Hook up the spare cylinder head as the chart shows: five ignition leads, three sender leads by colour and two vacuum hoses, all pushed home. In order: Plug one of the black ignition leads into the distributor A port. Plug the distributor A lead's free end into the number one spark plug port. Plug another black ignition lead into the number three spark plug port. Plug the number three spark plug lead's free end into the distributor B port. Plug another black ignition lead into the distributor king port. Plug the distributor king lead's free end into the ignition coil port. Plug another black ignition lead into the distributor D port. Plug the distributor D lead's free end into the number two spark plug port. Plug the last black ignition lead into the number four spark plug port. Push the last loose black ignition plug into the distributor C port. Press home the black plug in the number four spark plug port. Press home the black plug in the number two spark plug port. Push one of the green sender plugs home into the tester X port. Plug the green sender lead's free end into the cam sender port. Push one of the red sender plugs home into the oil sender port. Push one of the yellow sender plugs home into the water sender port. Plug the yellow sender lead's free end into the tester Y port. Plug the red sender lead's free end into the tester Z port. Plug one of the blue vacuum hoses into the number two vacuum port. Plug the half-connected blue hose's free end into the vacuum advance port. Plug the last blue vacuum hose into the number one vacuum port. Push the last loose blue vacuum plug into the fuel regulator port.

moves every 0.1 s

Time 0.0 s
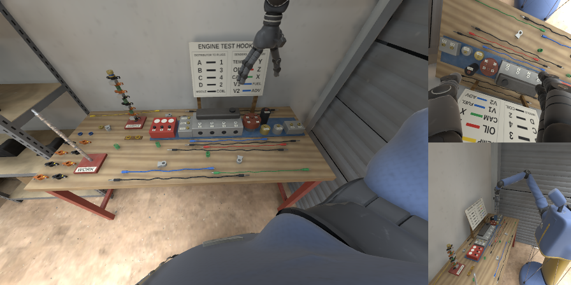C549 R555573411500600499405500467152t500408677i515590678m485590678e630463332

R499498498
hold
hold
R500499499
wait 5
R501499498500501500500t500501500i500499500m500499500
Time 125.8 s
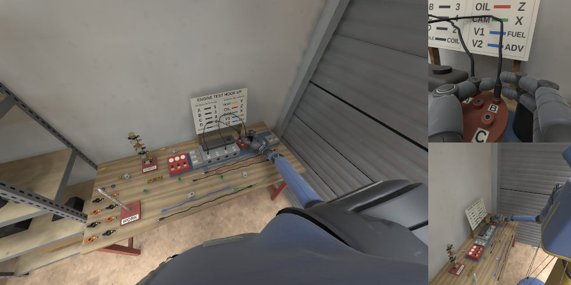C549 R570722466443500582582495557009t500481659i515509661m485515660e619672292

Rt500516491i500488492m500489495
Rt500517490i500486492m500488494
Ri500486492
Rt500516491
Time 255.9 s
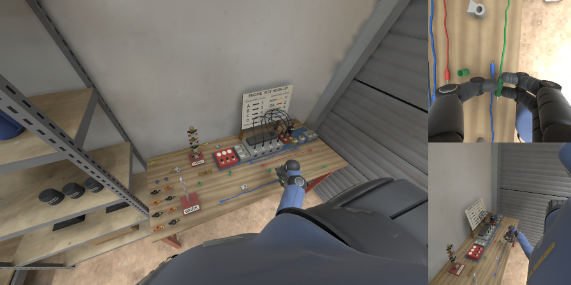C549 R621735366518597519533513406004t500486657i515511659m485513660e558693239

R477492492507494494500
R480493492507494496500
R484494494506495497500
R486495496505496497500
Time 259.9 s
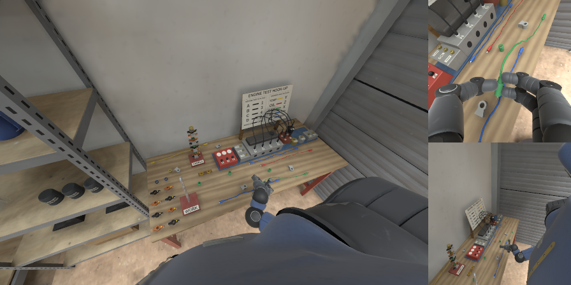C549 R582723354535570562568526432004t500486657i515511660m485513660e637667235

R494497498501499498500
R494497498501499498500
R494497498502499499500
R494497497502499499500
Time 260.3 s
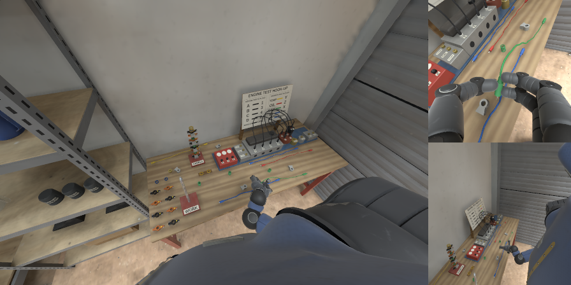C549 R580722354536568564570526433004t500486657i515511660m485513660e634668233

R494497497502498498500
R494497497
R494498497501499499500e498501495
R482494494505496495500e487506486
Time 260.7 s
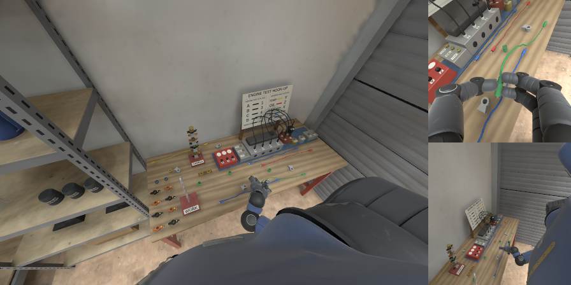C549 R578722353535567566572526435004t500486657i515511660m485513660e632669232

R462489487511490489500e474511475
R447485482515487485500e463513461
R446484481516487485500e456509446
R447484482516487486500e452503436
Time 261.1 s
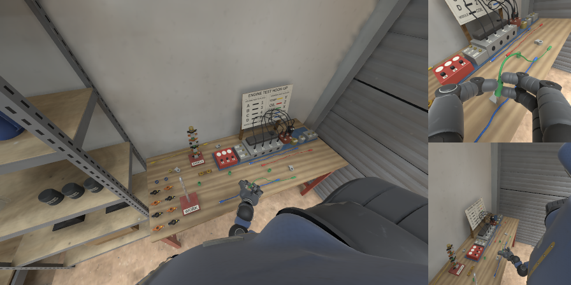C549 R560716348534548581585521451004t500486657i515511660m485513660e616675216

R446484482516486485500e451497432
R443483484517485484500e460495447
R443479492517485484500
R445476504515486486500
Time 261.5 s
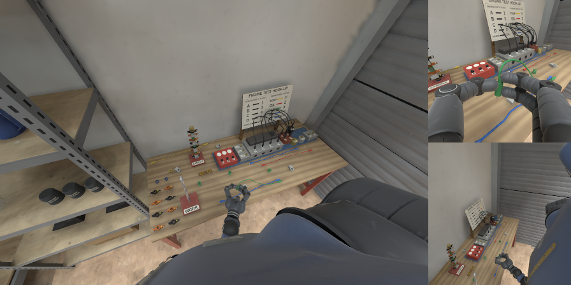C549 R537708343525522594596509472004t500486657i515511660m485513660e599674197

R455472524509490489500
R465471540504494493500
R476470551499498497500e477521540
R484471555496501500500e473521543
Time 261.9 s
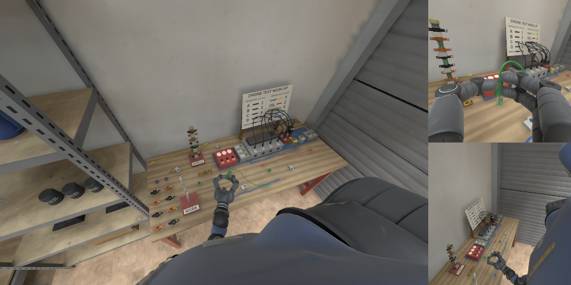C549 R522696357519513597598500481004t500486657i515511660m485513660e591682208

R489471557495502501500e467521544
R491472558494503501500e462520546
R491472559493503501500e458518550
R491479555494502501500e464513549
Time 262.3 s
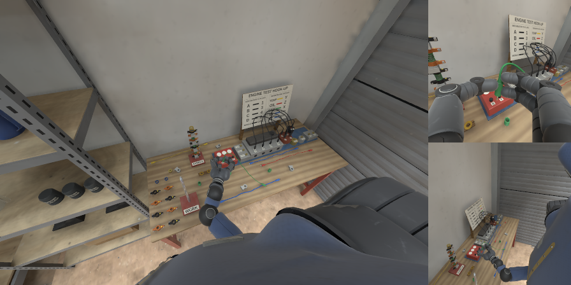C549 R519685382523521595597500477004t500486657i515511660m485513660e575690228

R494506542499499500500e495506537
R497534529505495499500e527500523
R501555518512492498500e546496513
R502563513515491498500e544494513
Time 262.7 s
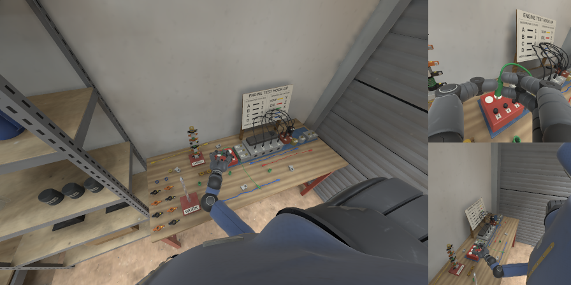C549 R517695397519515597598500481004t500486657i515511660m485513660e579691239

R502565513514491497500
R501557518510493497500
R501542523505496497500
R502527525501498497500
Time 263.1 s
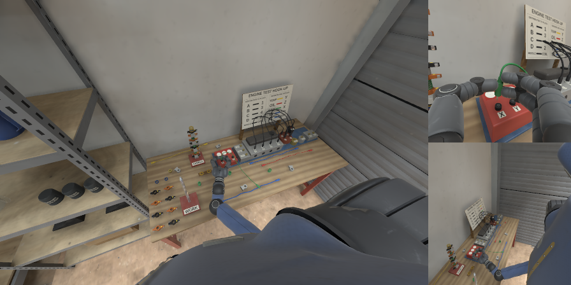C549 R517719405511499599599498489004t500486657i515511660m485513660e583691247

R503514520499499497500e501501520
R502508512
R501502505
hold
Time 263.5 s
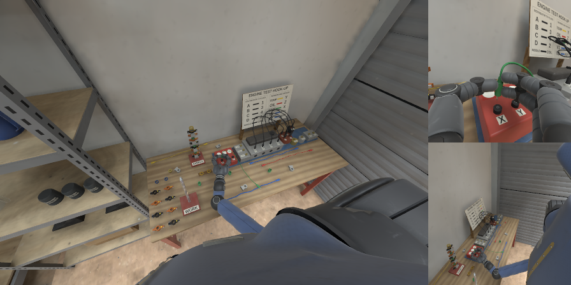C549 R518723411510500600599495490004t500486657i515511660m485513660e583691253

hold
hold
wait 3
R499499498
hold
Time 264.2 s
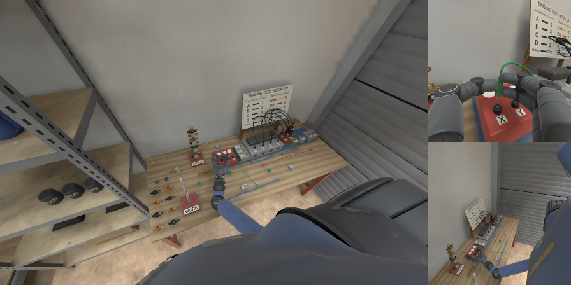C549 R518723411510500600599495490004t500486657i515511660m485513660e583691253

hold
R500497501
R501490508
R502480517
